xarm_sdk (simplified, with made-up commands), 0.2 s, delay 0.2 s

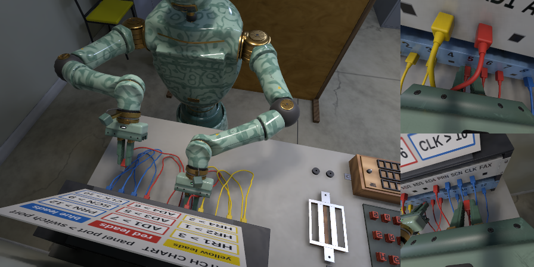R 637 -90 186, 70 -1 -71, -2 -100 -1, 14. L 718 123 63, 77 -2 -64, -2 -100 0, 14. Base. Camera 911 214 805, -55 -14 -82, -21 98 -2
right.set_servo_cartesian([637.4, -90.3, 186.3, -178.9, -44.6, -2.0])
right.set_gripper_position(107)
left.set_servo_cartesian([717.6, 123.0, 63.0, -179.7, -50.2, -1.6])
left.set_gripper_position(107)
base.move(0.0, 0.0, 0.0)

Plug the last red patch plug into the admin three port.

right.set_servo_cartesian([638.1, -90.7, 185.7, -178.9, -44.5, -2.0])
right.set_gripper_position(0)
left.set_servo_cartesian([729.9, 121.9, 64.3, -179.8, -50.5, -1.7])
left.set_gripper_position(0)
